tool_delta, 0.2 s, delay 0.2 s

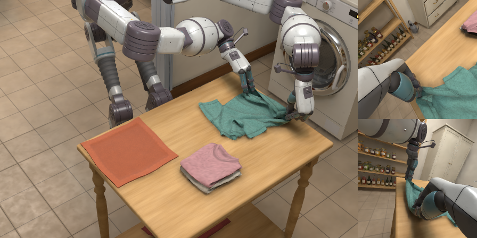R 318 1235 1591, 38 89 -24, 14 -31 -94, 0, tips 20 52 153, 30 62 155, 4 59 153. L 449 1214 1406, -17 91 37, -41 -41 81, 0, tips 21 -51 153, 30 -61 154, 4 -58 153. Base. Camera 2073, 2 66 75, 100 -3 0

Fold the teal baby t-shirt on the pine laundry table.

R500500500500500500500t506538481i498473486m503490494 L502501500493489527500t506462481i498526487m504511494
